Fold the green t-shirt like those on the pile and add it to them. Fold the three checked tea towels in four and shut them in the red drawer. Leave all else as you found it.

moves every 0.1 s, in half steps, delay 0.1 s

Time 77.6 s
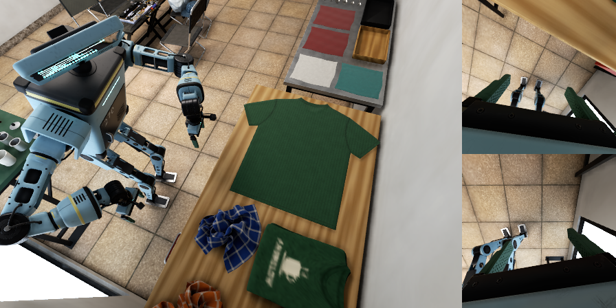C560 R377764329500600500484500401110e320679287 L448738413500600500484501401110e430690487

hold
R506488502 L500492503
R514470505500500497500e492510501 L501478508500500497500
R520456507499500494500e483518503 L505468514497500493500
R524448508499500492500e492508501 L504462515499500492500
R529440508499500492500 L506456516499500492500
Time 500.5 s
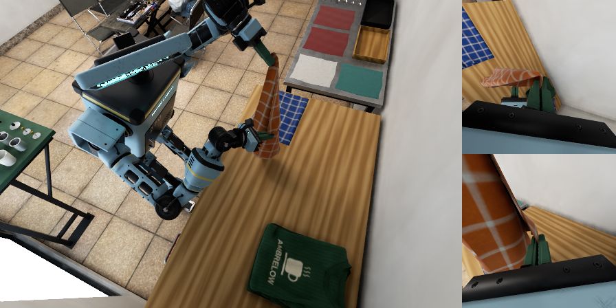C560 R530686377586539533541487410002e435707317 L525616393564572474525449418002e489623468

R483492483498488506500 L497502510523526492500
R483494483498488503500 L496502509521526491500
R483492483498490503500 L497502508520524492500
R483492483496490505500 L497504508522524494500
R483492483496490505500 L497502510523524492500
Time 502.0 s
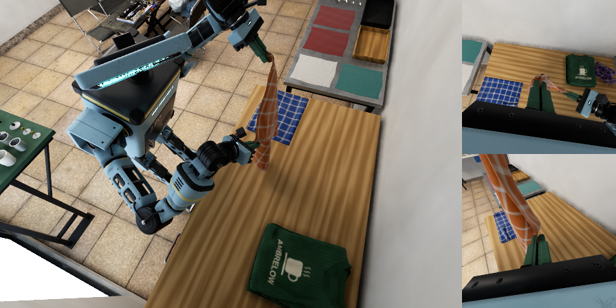C560 R515677363566554553569487429002e427694302 L522619401561575475453509412002e490623477

R476480482486484509500 L493508513520524497500
R477478481487486508500 L493508513521526495500
R476478482487486508500 L494510515521526495500
R476478482486484509500 L494510515521524495500
R476478482486484509500 L494510515521524495500e495494521
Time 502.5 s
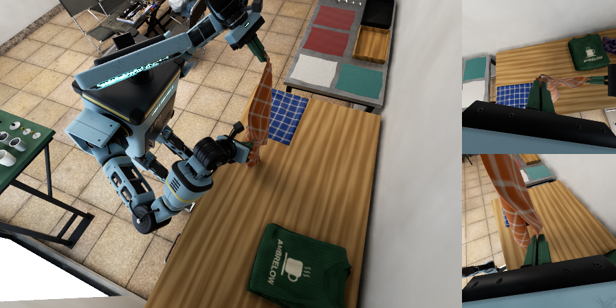C560 R508671358553566554579484441002e428685300 L521622405558578476435527429002e491625480

R477478481486484509500 L494510515520524497500e488486526
R477478481486484509500 L494508515520524497500e492490521
R476476482487486508500 L494508515520526497500
R476478482487486508500 L494508515520526497500
R477478481486486509500 L493510513520524497500
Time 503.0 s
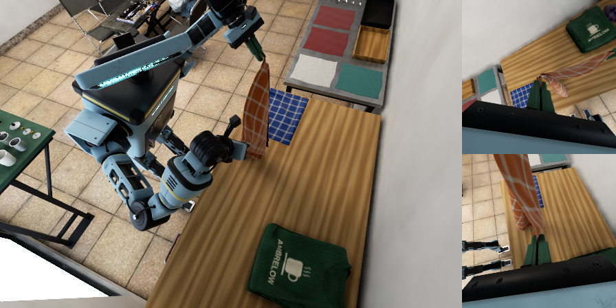C560 R502665353539576551588484456002e429676300 L519625409556580477422541453002e490623486

R479474488482494504500 L493510513518522496500
R481472496480502498500e492456494 L491512513515520496500
R481472499477506494500e481448489 L489510515511518498500
R480472498477506494500e480444490 L491510513511516498500
R481472496479506495500e482442494 L492510511512518497500
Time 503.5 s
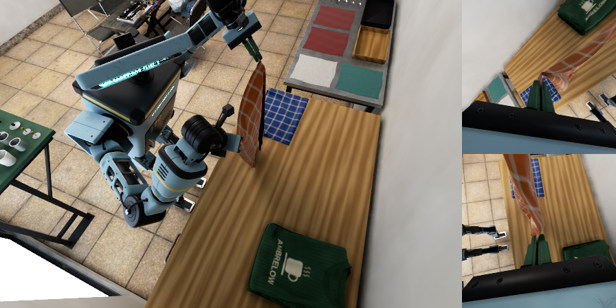C560 R496658350536585538590479462002e428664300 L517628413553582478416549477002e491625489

R482474494478506496500e490454500 L492514511514518498500
R482468497477506494500e488450503 L492508511511518498500e501504513
R481470499477508494500e483446503 L491510513511518498500e500500517
R480464498477508494500e478440504 L488508513512518497500e494492523
R481474496478506496500e479446505 L492516511511518498500e492496521
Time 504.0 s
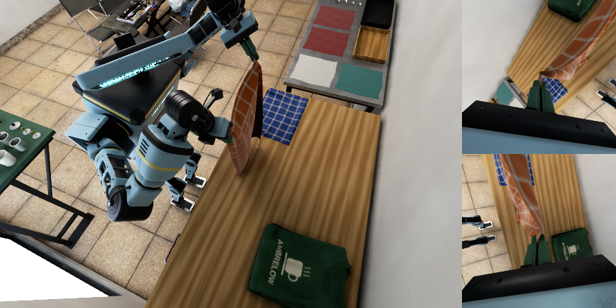C560 R491649349543589517586466462002e424649299 L514630416552583479415553497002e491626493

R481470496479506495500e477444508 L492508511511518498500e492496519
R480470498477506494500e477446511 L492510511511518498500
R480468498476506495500e476446512 L491510513512518497500
R481468496476506495500e477448515 L491510513512518497500
R481468496477506494500e483456517 L491512513513518499500
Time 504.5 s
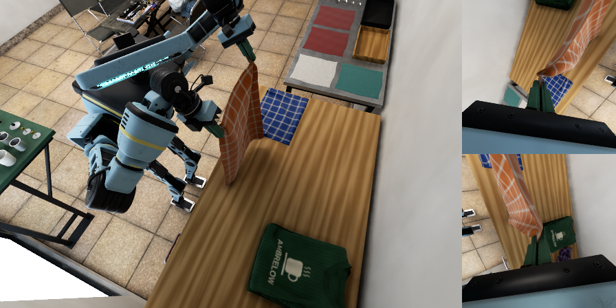C560 R485642348547588495582454465002e417635302 L512634420550584480418554518002e490626497

R482470497479506495500 L492510511511516498500
R488480499 L495504506507510497500
R497496500496502499500
hold
hold
